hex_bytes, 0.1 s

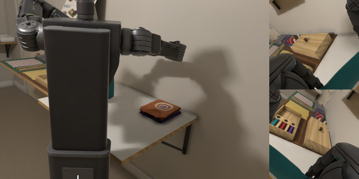R -119 342 1331, -14 99 -4, -46 -3 89, 0, tips 14 32 105, 18 44 106, 3 44 106, -11 38 102, -23 40 91. L -236 342 1284, 12 99 6, 27 2 -96, 0, tips 14 -29 104, 18 -43 106, 3 -41 106, -11 -39 103, -24 -40 92. Base. Camera 1385, 2 35 94, 100 -7 0

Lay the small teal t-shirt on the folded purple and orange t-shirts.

8207A67FE80180085EFFF8008008008008008008008008008008008008008008007EC82D7F87F2801859FFF800800800800800800800800800800800800800800800800800800
